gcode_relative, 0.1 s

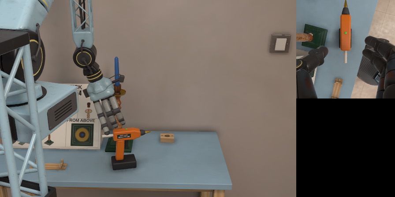R 538 -50 233, 17 -30 -94, -88 -48 0, 79, tips 0 -52 176, 30 50 178, 0 50 178, -30 125 157. Camera -658 -627 878, 87 31 -39, 34 -94 0

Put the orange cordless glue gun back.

M2
